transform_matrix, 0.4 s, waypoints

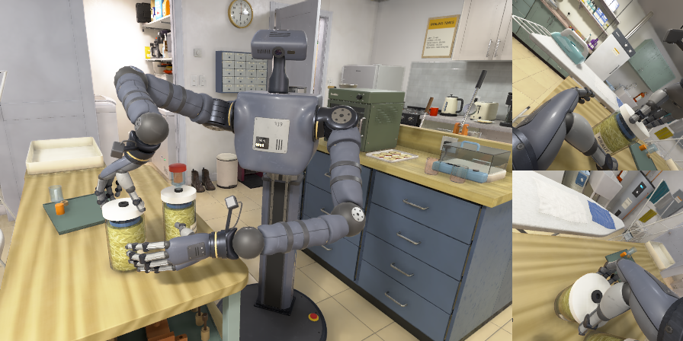R 566 -256 167, -2 3 -100, 7 -100 -3, 90, tips 15 -14 122, 21 90 126, 4 91 125, -13 86 122, -26 83 111. L 590 -138 119, -26 -96 -9, -97 26 0, 96, tips 15 22 118, 21 -116 119, 4 -116 119, -13 -117 116, -28 -114 95. Base. Camera 1146 287 502, -91 -29 -31, -32 95 4
right matrix: 0.997 0.074 -0.015 0.566 0.074 -0.997 0.033 -0.256 -0.013 -0.034 -0.999 0.167; gripper: 0.090; thumb: 0.015 -0.014 0.122; index: 0.021 0.090 0.126; middle: 0.004 0.091 0.125; ring: -0.013 0.086 0.122; little: -0.026 0.083 0.111
left matrix: -0.021 -0.967 -0.255 0.590 -0.086 0.256 -0.963 -0.138 0.996 0.002 -0.088 0.119; gripper: 0.096; thumb: 0.015 0.022 0.118; index: 0.021 -0.116 0.119; middle: 0.004 -0.116 0.119; ring: -0.013 -0.117 0.116; little: -0.028 -0.114 0.095
base: 0.000 0.000 0.000

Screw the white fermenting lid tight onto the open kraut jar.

right matrix: 1.000 0.026 -0.014 0.566 0.026 -0.999 0.035 -0.256 -0.013 -0.035 -0.999 0.166; gripper: 0.075; thumb: 0.015 0.024 0.128; index: 0.020 0.070 0.125; middle: 0.005 0.076 0.124; ring: -0.012 0.083 0.122; little: -0.027 0.084 0.110
left thumb: 0.015 0.022 0.117; index: 0.021 -0.115 0.118; middle: 0.004 -0.116 0.120; ring: -0.013 -0.117 0.115
base: 0.000 0.000 -0.001
